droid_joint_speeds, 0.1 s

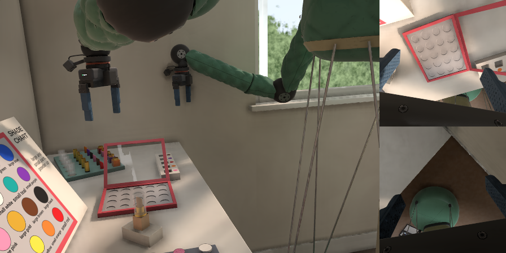R joints 21 26 -22 108 34 -116 30, 696 -251 981, 0 0 -100, 0 -100 0, 110. L joints 44 57 -57 113 66 -92 48, 675 335 1030, 0 0 -100, 0 -100 0, 110. Torso joints 906. Base. Camera 120 1022 1155, 39 -90 -20, -92 -39 -5

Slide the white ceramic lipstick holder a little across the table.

[0.00, 0.00, 0.01, 0.00, 0.01, 0.01, -0.01, 0.00, 0.00, -0.01, 0.00, 0.00, 0.00, -0.01, 0.01, 0.00, 0.000, 0.039, 0.213, -0.33]
